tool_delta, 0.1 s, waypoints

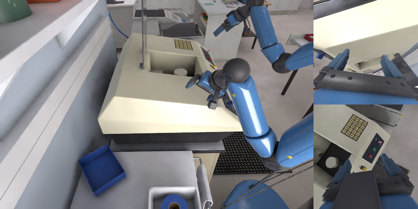R 361 387 1055, -40 76 50, 78 0 62, 94. L 155 453 580, -28 76 58, -83 -49 25, 94. Camera 1672, -3 66 75, 100 4 0

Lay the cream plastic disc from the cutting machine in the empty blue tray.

R503501498500500500500 L422546527496493558500
